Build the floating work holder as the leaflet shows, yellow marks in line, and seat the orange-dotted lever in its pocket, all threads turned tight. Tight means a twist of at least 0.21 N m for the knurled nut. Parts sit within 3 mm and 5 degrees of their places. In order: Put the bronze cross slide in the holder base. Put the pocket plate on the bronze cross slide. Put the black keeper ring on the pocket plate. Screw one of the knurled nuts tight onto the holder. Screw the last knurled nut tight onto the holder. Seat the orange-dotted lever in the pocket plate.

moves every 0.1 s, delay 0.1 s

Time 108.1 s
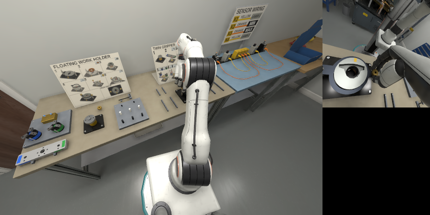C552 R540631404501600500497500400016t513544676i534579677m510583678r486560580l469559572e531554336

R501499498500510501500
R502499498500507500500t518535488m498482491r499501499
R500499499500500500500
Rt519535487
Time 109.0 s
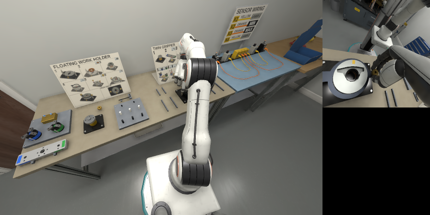C552 R540631405500600499488499401016t520544676i534579677m509584678r485561579l469559572e532555337

R500497498500495500500t492500499i501500500m501500500
R499496498500494500500t492499499i501501500m501501500
R499495499500494500500t493499499i501502500m501502500
R498489498500495500500t497499500i500503500m500502500
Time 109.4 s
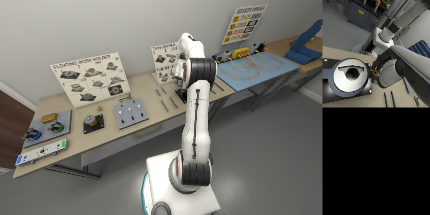C552 R540631404500600499495499400021t516541676i535580677m509585678r485561579l469559572e532554336

R494482498500496500500t499498500i500506500m500504500r500500501l500500501
R482485495500492499500t504492500i500515500m500510499r500499502l500499502
R469494493500487499500t505493501i499515501m500511500r500497509l501497507
R460499491500483500500t505496501m500508500r500498506l501498505
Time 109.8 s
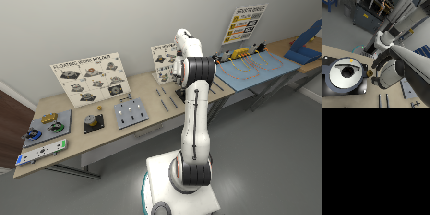C552 R534625403500600500506500400034t517536676i535591677m509592678r485560581l468559574e529553335

R458500491500482500500t503500500r501496506l501498508
R458499490500482500500r501498505l501499506
R457499490500482500500t501501500l501499505
R458499490500482500500r500500503
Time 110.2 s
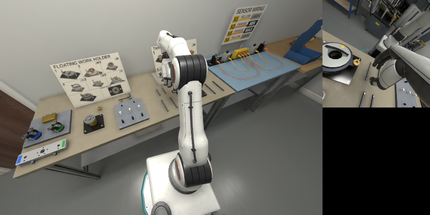C552 R519625400500600500529500404042t520534676i534598678m509598678r486556589l469556582e520549330

R458499490500482500500r499501502
R457499490500481501500r499501502
R459499491500482501500
R458499491500482500500
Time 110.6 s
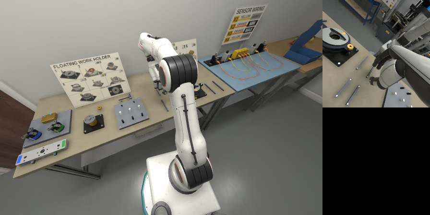C552 R498625396500600500558500418042t521535677i534598678m509598678r486557593l470555584e511547325

R458499490500482500500r500500501
R458499490500482501500
R458499490500481501500
R458499491500481501500
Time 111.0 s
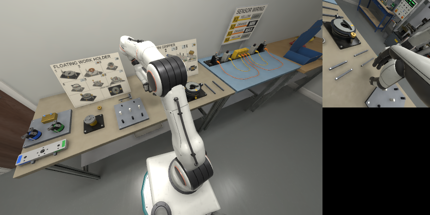C552 R480625392501600500578499437042t521535677i534598678m509598678r486557594l470555584e502547321

R459499491500482501500
R459499491500482501500
R459499490501482500500
R459499491501482501500
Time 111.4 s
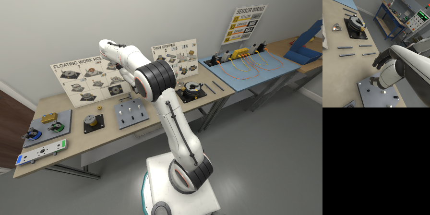C552 R461625388501600499592499461042t521535677i534598678m509598678r486557594l470555584e494548318

R458499490500482501500
R459499491500482501500
R459499491500482501500
R460499491501482501500
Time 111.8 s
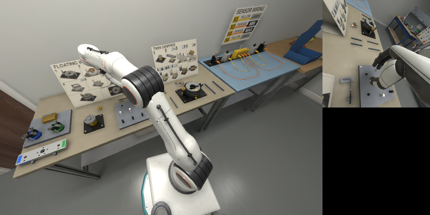C552 R443625385501600499599499488042t521535677i534598678m509598678r486557594l470555584e485551315

R459499491501482501500
R459501491501481501500
R460504491500481502500
R460507491500482502500
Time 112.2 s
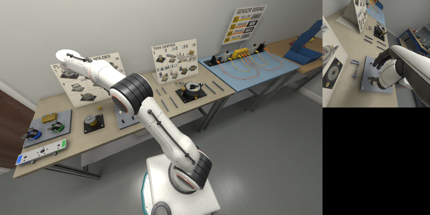C552 R425626381501600500599499516042t521535677i534598678m509598678r486557594l470555584e477555311

R461509492501482501500
R460511491501481501500
R460511491501481502500
R461511492500482502500
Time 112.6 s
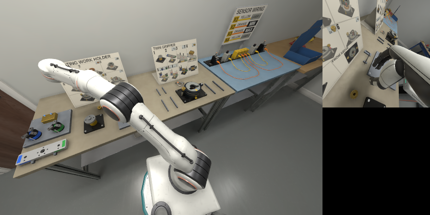C552 R407631377502600500590499543042t521535677i534598678m509598678r486557594l470555584e469561308

R461511492500482502500
R463511493501483502500
R467511493501485502500
R479514495500490502500
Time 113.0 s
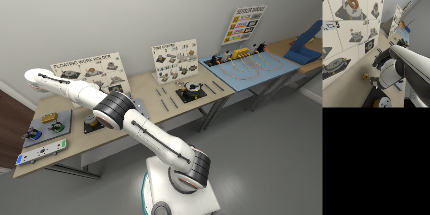C552 R390636374501600500576499565042t521535677i534598678m509598678r486557594l470555584e462568305

R492517498
R500511501501499502500
hold
hold
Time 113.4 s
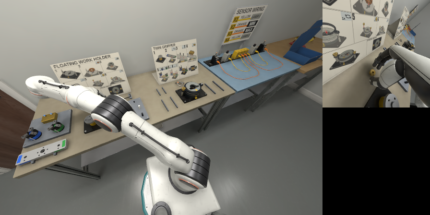C552 R386642373501600500572500570042t521535677i534598678m509598678r486557594l470555584e460570304

hold
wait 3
R502499500
hold
R502499499
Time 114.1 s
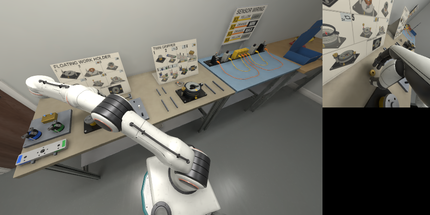C552 R386642373500600500572500570042t521535677i534598678m509598678r486557594l470555584e460569304

hold
hold
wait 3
R502500500
R503502500
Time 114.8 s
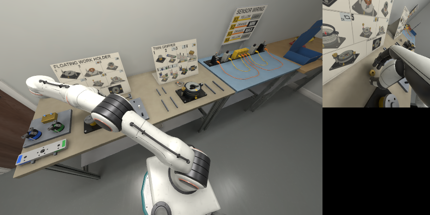C552 R387642373500600500572500570042t521535677i534598678m509598678r486557594l470555584e461569304

R504503500
R504503500
R503504500
R502505499
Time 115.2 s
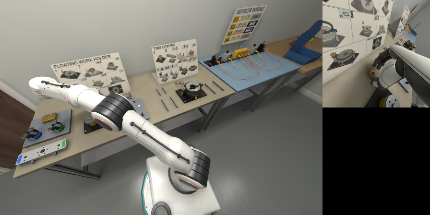C552 R388644374500600500572500570042t521535677i534598678m509598678r486557594l470555584e461568304

R502504499
R501504499
R501504500
R501505499
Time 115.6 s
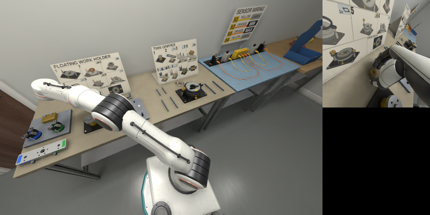C552 R388646374500600500572500570042t521535677i534598678m509598678r486557594l470555584e461568304

R502505499
R501505499
R501504500
R501504499
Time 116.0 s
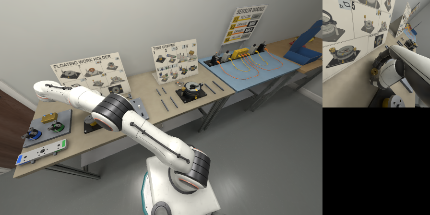C552 R388649374500600500572500570042t521535677i534598678m509598678r486557594l470555584e461569305

R501499499t501500500
hold
hold
hold
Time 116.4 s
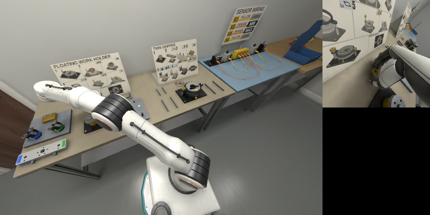C552 R388649373500600500572500570042t521535677i534598678m509598678r486557594l470555584e461569305

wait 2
Rt500503500i500497500m500497500
Rt500505500i500495500m500495500
Ri500495500m500495500
Rt500505500i500495500m500495500
Rt500505500i500495500m500495500
Ri500495500m500495500
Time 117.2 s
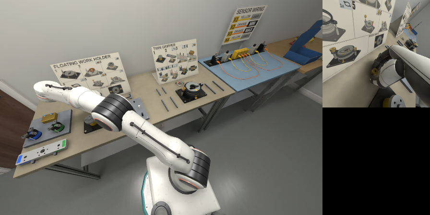C552 R388649373500600500572500570031t521540677i534592678m509592678r486557594l470555584e461569305

Rt500505500i500494500m500495500
Rt500505500i500494500m500495500
R502499499t500502500i500499500m500495500
Ri500498499m500499499
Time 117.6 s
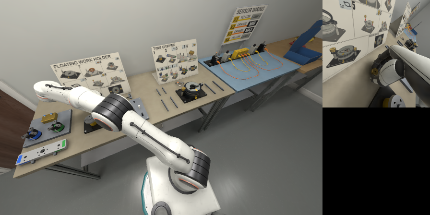C552 R387649374500600500572500570022t521543677i534587679m509586678r486557594l470555584e461569305

Rt500507498i499496499m500498499r500500499
Rt501512497i499493498m500497498r500500496l501501497
Rt501511497l501501496
Rm499495498r500500496
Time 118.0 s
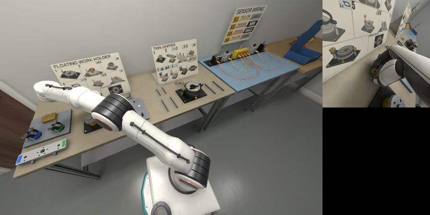C552 R388649373500600500572500570020t521544677i534586679m509585678r486557593l470556584e461569305

Rr500500496l501501496
R501499500t501510497r500500496
Rt501511497i499493498r500501496l500501497
Rr500501496l500501497
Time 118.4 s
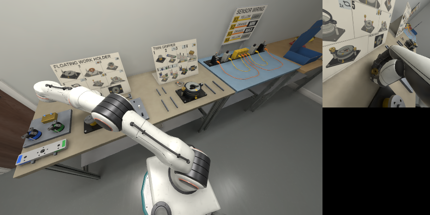C552 R388649373500600500572500570019t521545677i534586678m508585678r486557587l470557578e461569305

Rr500501496l500501497
R502497499t502512497i498493498r500501496l500501497
R503488499l500501497
R506477500500498500500r499502498
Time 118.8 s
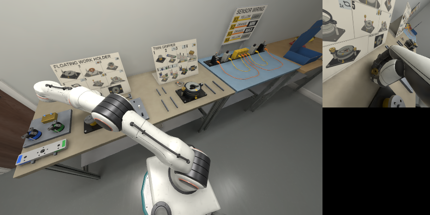C552 R388649373500600500572500570019t521545676i535586678m508585678r486558582l469558575e461569304

R517469502500492500500t502513497i498492498m500495498r499502498
R530468503500487500500
R539470504500484501500r500502499
R543472504500483500500i499491497
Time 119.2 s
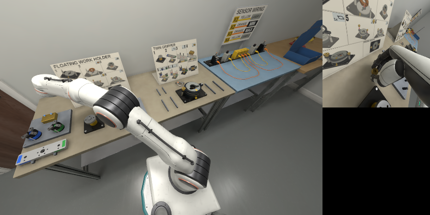C552 R395638374500600500564500577019t521545677i534586679m508585678r486560580l469559573e470557302

R547477505500482500500
R550484505500482500500
R555489506500481500500
R555491506501482500500
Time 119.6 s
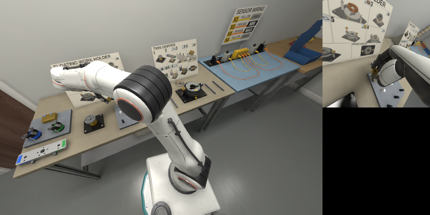C552 R414629377499600499540501592018t521545677i534585678m509584678r486561580l469559572e492538295

R555492506501482499500
R555492506501482499500
R555492506500482500500
R556492507500482500500
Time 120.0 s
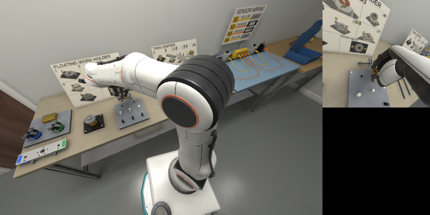C552 R437627380500600500512500599018t521545677i534585678m509584678r486561580l469559572e514529285

R555492507501482500500
R552492507501483500500
R548493506501484500500
R543494505501486499500
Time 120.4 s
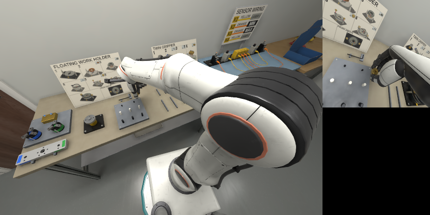C552 R460624383499600499485501599018t521545677i534585678m509584678r486561580l469559572e529528273

R539495505500488499500
R537496505500489499500
R537495505500489499500
R536496504500489499500
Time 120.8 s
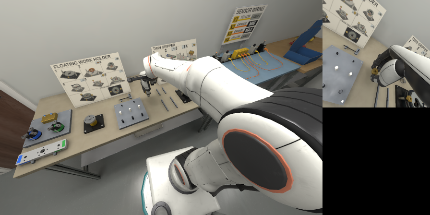C552 R477622385500600500465500594018t521545677i534585678m509584678r486561580l469559572e532528265

R536496504500488499500
R537496504500487499500
R530496504500490499500
R515498502500495500500t503514496
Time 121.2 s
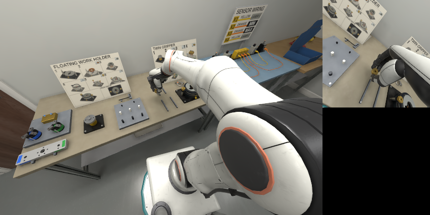C552 R492621386500600500449500586018t521545677i534585678m509584678r486561580l469559572e530528263

hold
R500500500500500499500
hold
hold
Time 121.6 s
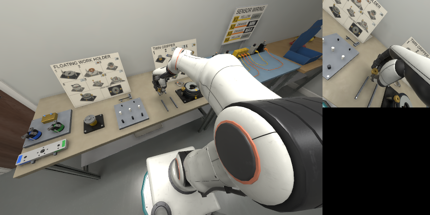C552 R496620387500600500445500583018t521545677i534586678m509584678r486561580l469559572e529528264

hold
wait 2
R500500499
hold
hold
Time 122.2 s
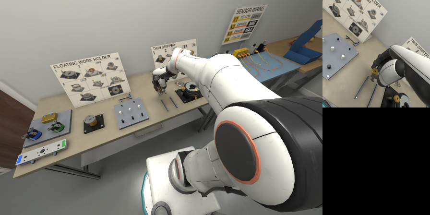C552 R496620387500600500445500583018t521545677i534586678m509584678r486561580l469559572e529528264

hold
B500498500
B501491500
B503481500
B505471500
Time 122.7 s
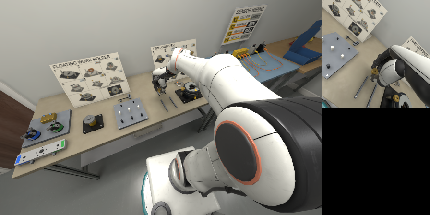C552 R496620387501600500445500583018t521545677i534586678m509584678r486561580l469559572e529528264

R503500501i497490497 B506462500
B508453500
B509445500
B509441500
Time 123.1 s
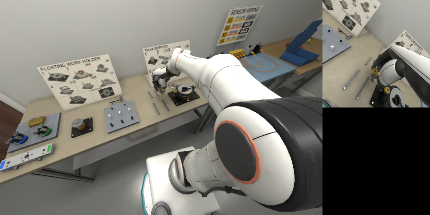C552 R496620387500600500445500583019t521545677i533586679m509584678r486561580l469559572e527528263

B510435500
B510433499
B510433499
B510435500
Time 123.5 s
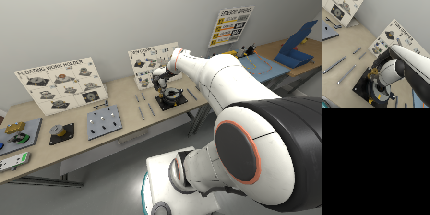C552 R496621387500600500445500583019t521545677i533586679m508584678r486561580l469559572e526528263

B510438500
B509441500
B508449500
B507457500
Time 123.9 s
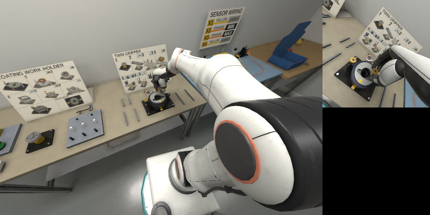C552 R496621387500600500445500583019t521545677i533586679m508584678r486561580l469559572e526528263

B506466500
B504474500
B502484500
hold
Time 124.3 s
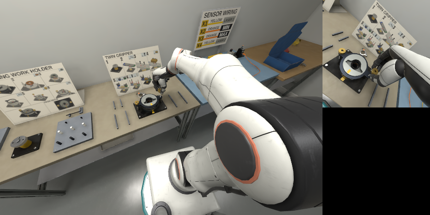C552 R496621387500600500445500583019t521545677i533586679m508584678r486561580l469559572e528528264

hold
Rt501513497m500496499
hold
hold
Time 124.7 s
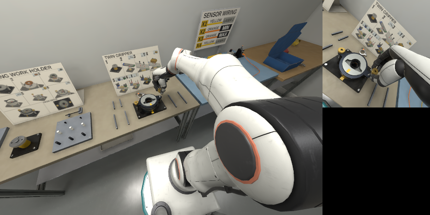C552 R496621387500600500445500583019t521545677i533586679m509585678r486561580l469559572e529528264

hold
R499505500
R498510500500499500500
R497512500
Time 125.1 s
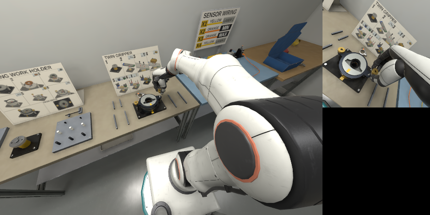C552 R496622387500600500445500583019t520545677i533585678m509585678r486561580l469559572e529528265

R498509501
R499504500
hold
hold
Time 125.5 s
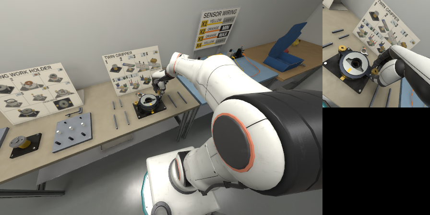C552 R495625387500600500444500583019t520545677i533585678m509585678r486561580l469559572e529528267

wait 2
Rt504514496i499491497
hold
R500499500
hold
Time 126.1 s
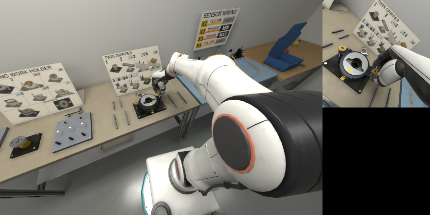C552 R495625387500600500444500583019t521545677i534586679m509585678r486561580l469559572e529528266

hold
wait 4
R501500500t502513497i498490497m500495498
R503502500
R504503499
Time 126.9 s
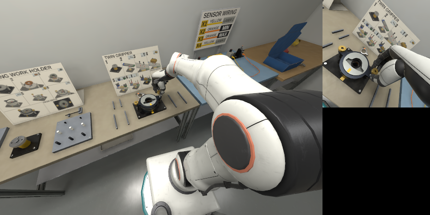C552 R495625388500600500444500583019t521545677i534586679m509585678r486561580l469559572e529528267

R504504499500499501500
R502505500
R501505500500500500500
R501505500
